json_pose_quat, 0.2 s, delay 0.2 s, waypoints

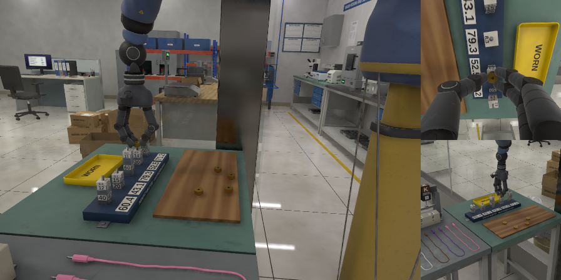R -182 -966 112, 0 0 -100, -29 -96 0, 12, tips 0 -18 176, 15 17 178, -15 17 177. Base. Camera 629 -837 373, -94 12 -31, 12 99 3
{"arm": {"position": [-0.182, -0.966, 0.112], "rotation": [0.001, 0.989, -0.148, 0.000], "gripper": 0.012, "thumb": [0.000, -0.018, 0.176], "index": [0.015, 0.017, 0.178], "middle": [-0.015, 0.017, 0.177]}, "base": [0.000, 0.000, 0.000]}

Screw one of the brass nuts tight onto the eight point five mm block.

{"arm": {"position": [-0.182, -0.966, 0.109], "gripper": 0.000, "thumb": [0.000, -0.007, 0.172], "index": [0.015, 0.007, 0.175], "middle": [-0.015, 0.008, 0.175]}, "base": [0.000, 0.000, 0.001]}
